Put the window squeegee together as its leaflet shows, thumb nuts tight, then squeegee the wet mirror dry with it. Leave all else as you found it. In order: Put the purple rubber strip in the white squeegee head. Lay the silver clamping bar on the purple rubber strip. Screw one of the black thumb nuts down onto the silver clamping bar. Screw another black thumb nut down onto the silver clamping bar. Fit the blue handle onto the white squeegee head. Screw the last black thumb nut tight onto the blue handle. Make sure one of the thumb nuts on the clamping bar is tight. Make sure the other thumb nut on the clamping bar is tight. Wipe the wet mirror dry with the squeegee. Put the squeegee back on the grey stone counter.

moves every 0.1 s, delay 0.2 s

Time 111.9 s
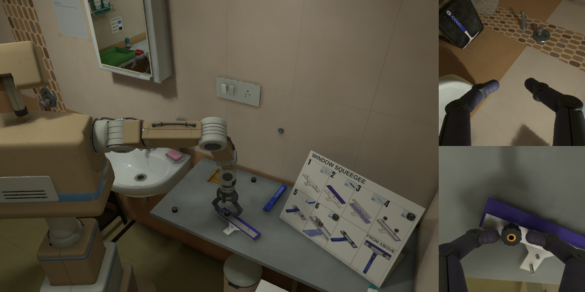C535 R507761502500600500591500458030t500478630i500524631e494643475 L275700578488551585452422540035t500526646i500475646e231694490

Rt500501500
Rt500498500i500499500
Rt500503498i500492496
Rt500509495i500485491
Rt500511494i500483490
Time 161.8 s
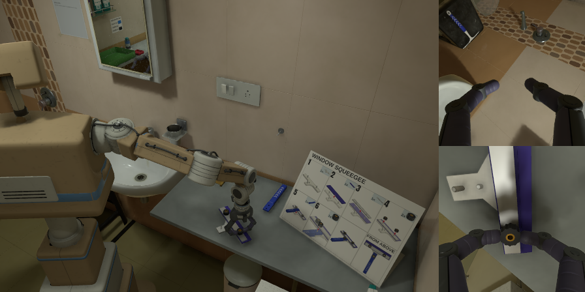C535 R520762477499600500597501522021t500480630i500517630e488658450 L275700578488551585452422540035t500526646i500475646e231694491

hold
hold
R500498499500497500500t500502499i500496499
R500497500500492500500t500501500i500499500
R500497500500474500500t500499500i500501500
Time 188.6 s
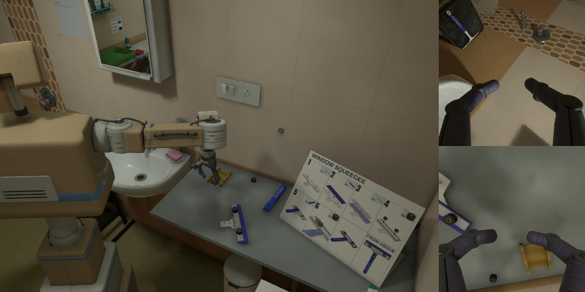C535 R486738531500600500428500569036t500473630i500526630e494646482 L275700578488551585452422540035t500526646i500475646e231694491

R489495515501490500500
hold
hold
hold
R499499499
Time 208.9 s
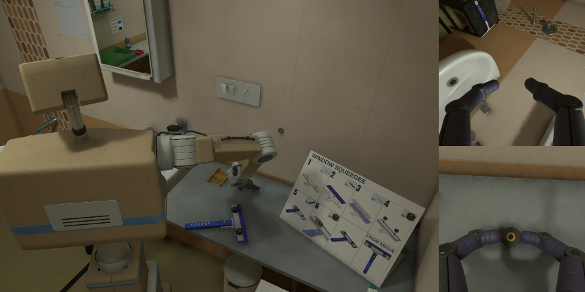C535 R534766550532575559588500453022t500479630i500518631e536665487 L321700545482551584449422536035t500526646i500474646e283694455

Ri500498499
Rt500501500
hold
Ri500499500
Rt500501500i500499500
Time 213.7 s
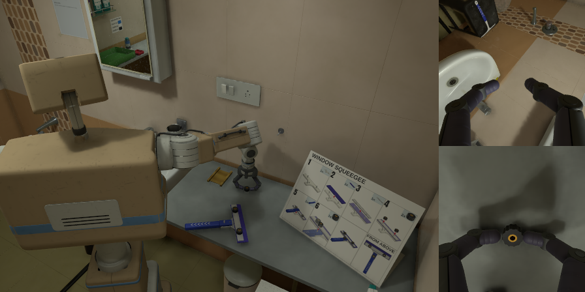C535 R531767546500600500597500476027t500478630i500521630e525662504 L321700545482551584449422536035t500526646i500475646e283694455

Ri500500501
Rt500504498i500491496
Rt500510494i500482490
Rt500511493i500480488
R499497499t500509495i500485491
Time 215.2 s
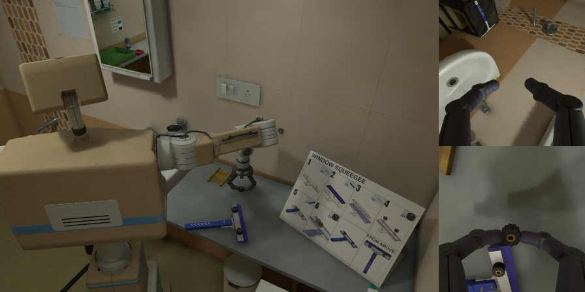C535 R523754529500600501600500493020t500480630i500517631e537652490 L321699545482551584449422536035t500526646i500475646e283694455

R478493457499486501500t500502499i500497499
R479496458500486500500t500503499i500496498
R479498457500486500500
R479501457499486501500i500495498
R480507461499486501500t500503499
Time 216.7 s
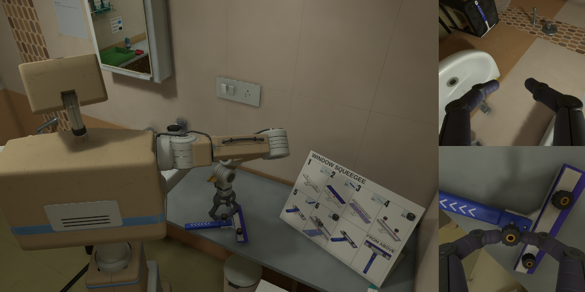C535 R504756491500600500592500539020t500480630i500517630e544652473 L321700545482551584449422536035t500526646i500475646e283694455

R500505499
R499505499
R499504499
R500502499500503500500
R500500499500523500500
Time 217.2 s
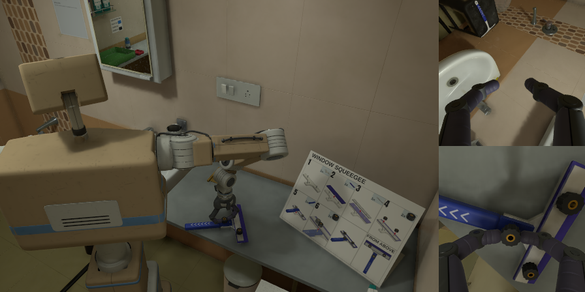C535 R505761491500600500592500539020t500480630i500517630e543654475 L321700545482551584449422536035t500526646i500475646e283694455

R499499499500544500500
R499499498500552500500e499499503
R499499498500552500500
R499499498500553500500
R499499498500552500500
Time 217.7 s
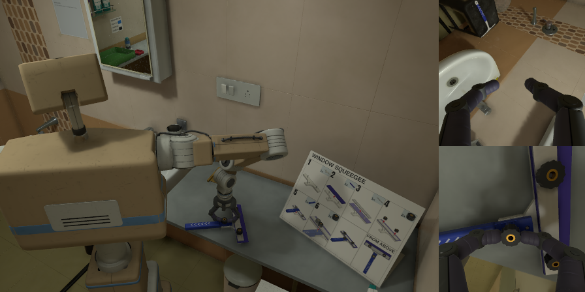C535 R505761491500600500597500476020t500480630i500517630e543654476 L321700545482551584449422536035t500526646i500475646e283694455

R499499498500552500500
R499499498500553500500
R498499498500553500500
R498500499500552500500
R498500499500552500500
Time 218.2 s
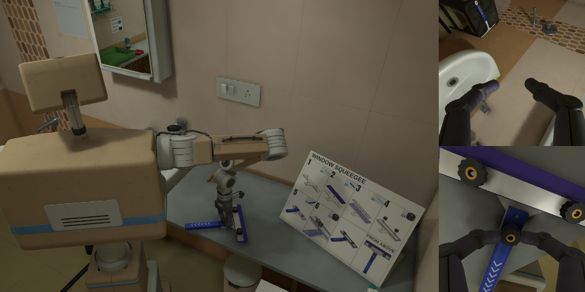C535 R504761491500600500531500405020t500480630i500517630e543654475 L321700545482551584449422536035t500526646i500475646e283694455

R499499499500553500500e498499505
R499499500500552500500
R499499501500552500500
R499499500500552500500
R499499500500552500500
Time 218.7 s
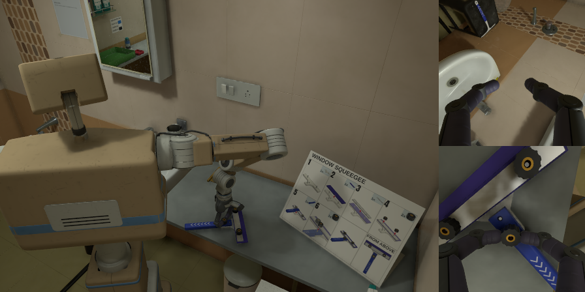C535 R504762491500600500437500422020t500480630i500517630e543654476 L321700545482551584449422536035t500526646i500475646e283694455

R499499500500553500500
R499499500500553500500
R500499500500553500500
R500500500500554500500
R500500500500552500500
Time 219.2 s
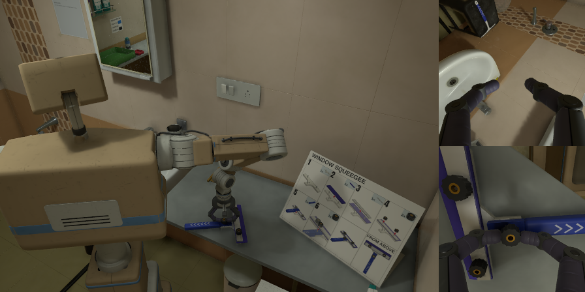C535 R504762491500600500401500511020t500480630i500517630e543655476 L321700545482551584449422536035t500526646i500475646e283694455

R500499500500552500500
R500499500500554500500
R501499499500553500500i500495498
R501499499500553500500e500498502
R501500499500553500500
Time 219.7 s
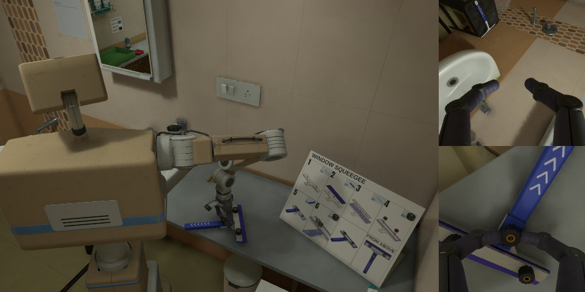C535 R504762492500600500456500590020t500480630i500517630e542655476 L321700545482551584449422536035t500526646i500474646e283694455

R501499499501552500500
R501499499501550500500
R500500499500530500500
R500499499500511500500
hold
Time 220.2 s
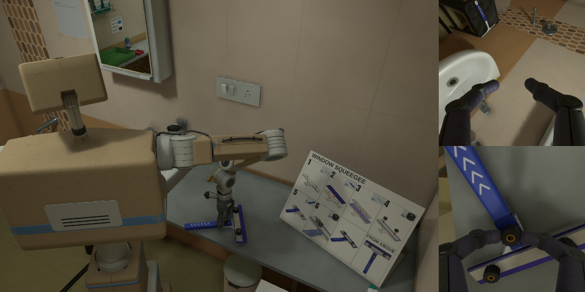C535 R504762492500600500547500589020t500480630i500517630e543655476 L321700545482551584449422536035t500526646i500475646e283694455

hold
hold
hold
R500499499500498500500t500501500i500498499
R499498499500492500500t500499500i500499500
R499497500500475500500t500498500i500502500
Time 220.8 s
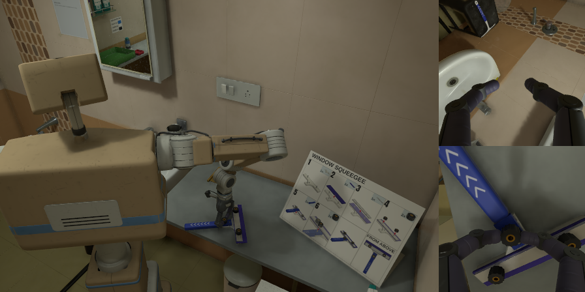C535 R505762492500600500550500587020t500480630i500517630e543655476 L321700545482551584449422536035t500526646i500475646e283694455

R499497500500457500500t500496500i500504500
R499497499500450500500t500492501i500510500
R498498499500449500500t500493500
R498498500500448500500t500497500i500506500
R498499500500448500500e499499505
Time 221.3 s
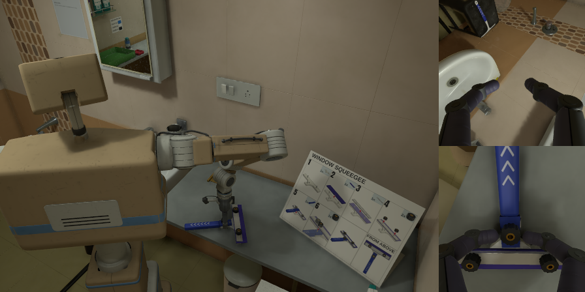C535 R504761492500600500486500599034t500473631i500523631e543655475 L321700545482551584449422536035t500526646i500475646e283694455

R498499498500448500500t500501500
R499498499500448500500
R499499498500447500500
R499499498500447500500
R499499498500449500500
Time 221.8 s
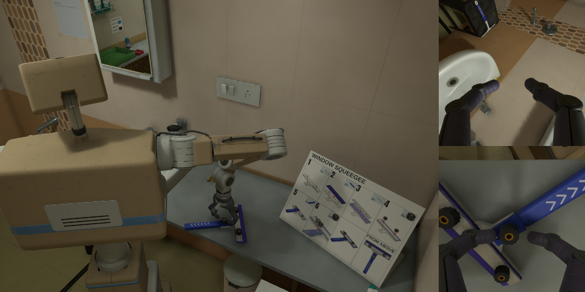C535 R503761492500600500409500542038t500472630i500527631e542654476 L321700545482551584449422536035t500526646i500475646e283694455

R499499498500449500500
R499499498501449500500
R499498498501447500500
R500498498500448500500e499498503
R500499498500448500500
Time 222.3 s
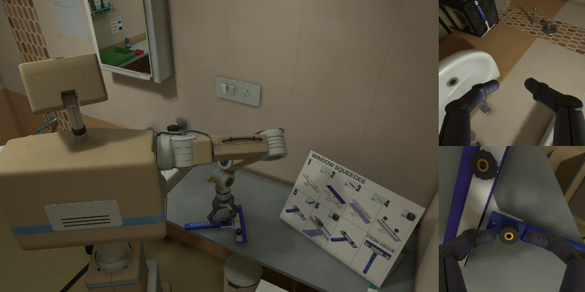C535 R503761491500600500415500448038t500472630i500527631e543655476 L321700545482551584449422536035t500526646i500475646e283694455

R500499498500449500500
R501499498500449500500
R501498499500447500500
R501498499501447500500
R501499498501448500500
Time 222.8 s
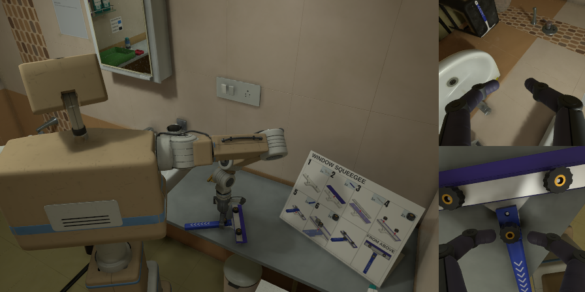C535 R504761491500600500497500400038t500472630i500527631e543654476 L321700545482551584449422536035t500526646i500475646e283694455

R500499499500449500500
R500499500500449500500
R501499500500447500500e499498504
R501499499501448500500
R500499500501449500500
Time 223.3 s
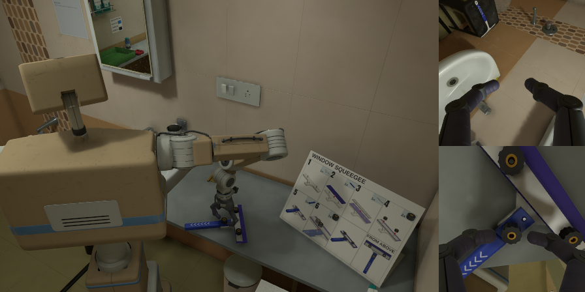C535 R504761491500600499582500443038t500472630i500527631e543654475 L321700545482551584449422536035t500526646i500474646e283694455

R500500500500449499500
R500500500500452500500
R500500500500469500500
hold
hold
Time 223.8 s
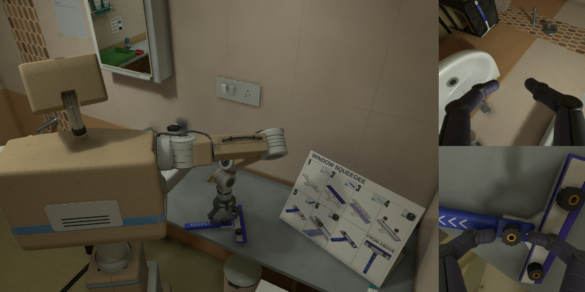C535 R504761491500600500595500531038t500472630i500527631e543654476 L321700545482551584449422536035t500526646i500475646e283694455

R500498499500500500500
hold
R499499499t500505500i500495500
hold
Ri500495500
Rt500503500i500495500
Ri500495500
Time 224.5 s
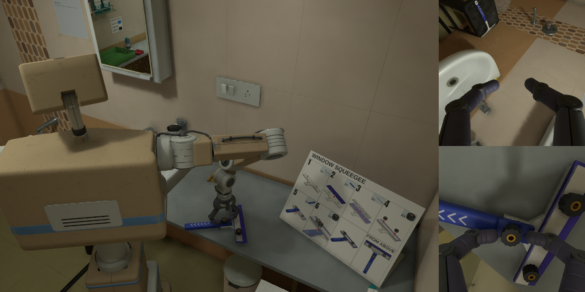C535 R504762492500600500594500535032t500476630i500524631e543654477 L321700545482551584449422536035t500526646i500475646e283694455

Rt500502500
Rt500503500
Rt500501499i500496499
Rt500506496i500488494
Rt500511493i500481489
R500499499500504500500t500510495i500484491
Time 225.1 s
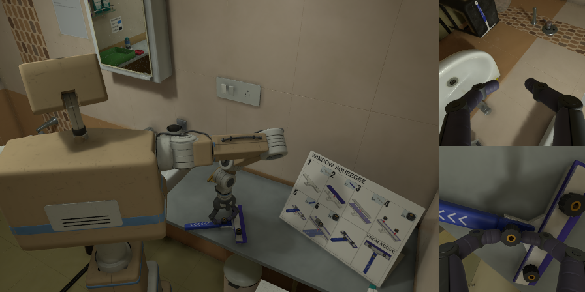C535 R504762491500600500594500535022t500480630i500518631e543654477 L321700545482551584449422536035t500526646i500475646e283694455

R500499499500523500500t500509496i500485493
R499499498501543500500t500508497i500488494
R499499498501552500500t500506497i500490495
R499499498500552500500t500505498i500492497
R499499498500553500500t500503499i500494498
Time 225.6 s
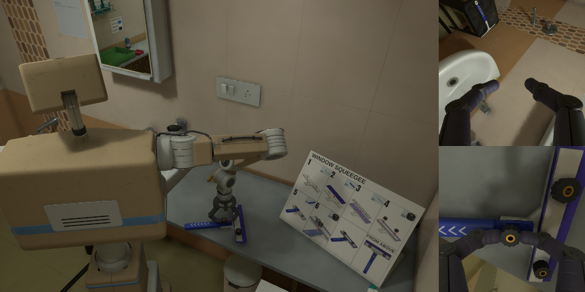C535 R504762491500600500600500501020t500480630i500516630e543654476 L321700545482551584449422536035t500526646i500474646e283694455

R499499498500553500500i500495498
R499499498500552500500t500502499i500496498e499498504
R499499498500552500500t500502499i500497499
R499499499500553500500t500501499
R499499499500552500500i500497499
